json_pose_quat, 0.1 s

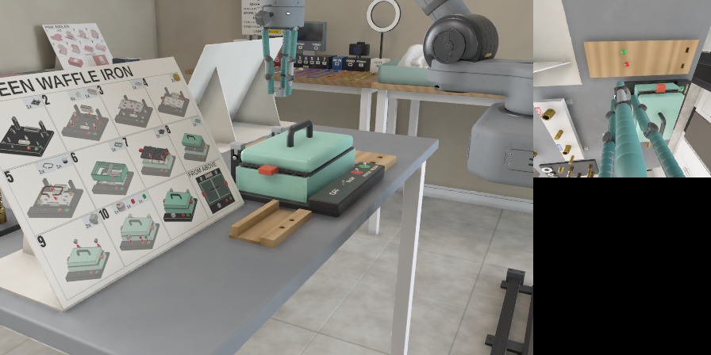R 623 -105 172, 1 0 -100, -75 -66 -1, 33. Base. Camera 43 1014 355, 46 -83 -31, -88 -48 0
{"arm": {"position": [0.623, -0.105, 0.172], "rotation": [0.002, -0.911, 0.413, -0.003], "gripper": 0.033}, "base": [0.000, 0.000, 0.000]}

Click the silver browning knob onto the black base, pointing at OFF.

{"arm": {"position": [0.589, -0.077, 0.172], "rotation": [0.001, -0.967, 0.257, 0.003], "gripper": 0.025}}
